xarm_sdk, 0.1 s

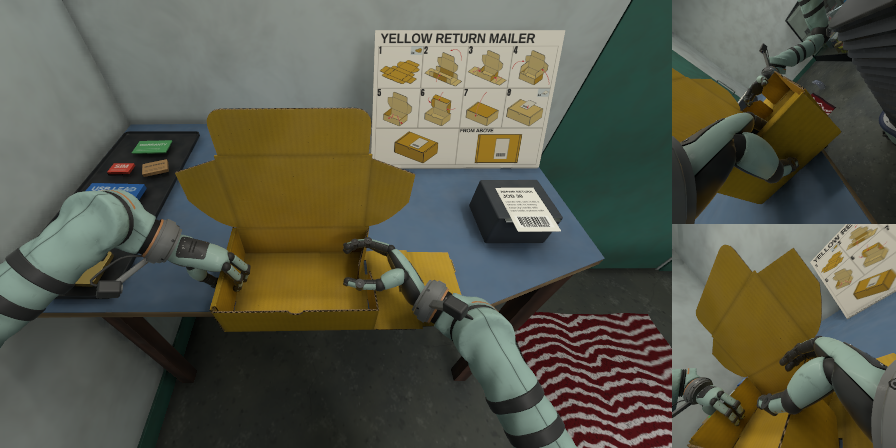R 474 -21 880, 1 100 -1, 100 0 8, 49, tips 16 10 105, 17 71 105, 5 71 105. L 468 179 830, 1 -19 -98, -4 98 -19, 6, tips 13 -31 103, 18 -49 103, 3 -50 103. Base. Head 0 35. Camera 192 2 1285, 67 0 -74, 0 -100 0
right.set_servo_cartesian([473.8, -20.9, 880.3, 99.5, -85.4, 170.2])
right.set_gripper_position(519)
right.move_thumb(16.1, 9.7, 104.9)
right.move_index(17.5, 71.5, 105.1)
right.move_middle(5.1, 71.4, 104.8)
left.set_servo_cartesian([467.6, 179.0, 829.5, -169.3, 0.4, -177.4])
left.set_gripper_position(68)
left.move_thumb(13.1, -30.7, 102.6)
left.move_index(17.6, -49.2, 103.3)
left.move_middle(3.4, -50.2, 103.0)
base.move(0.0, 0.0, 0.0)
head.move(0.1, 35.1)

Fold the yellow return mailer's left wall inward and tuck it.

right.set_servo_cartesian([478.2, -30.5, 900.6, 77.5, -89.0, 193.2])
right.set_gripper_position(529)
right.move_thumb(12.8, 8.2, 104.6)
right.move_index(17.4, 70.9, 105.1)
right.move_middle(3.7, 71.2, 104.7)
left.set_servo_cartesian([469.1, 177.7, 824.5, -170.7, 0.3, -177.4])
left.set_gripper_position(104)
left.move_thumb(13.1, -28.7, 102.6)
left.move_index(17.5, -50.8, 103.3)
left.move_middle(3.4, -53.2, 103.0)
base.move(0.0, -0.1, 0.0)
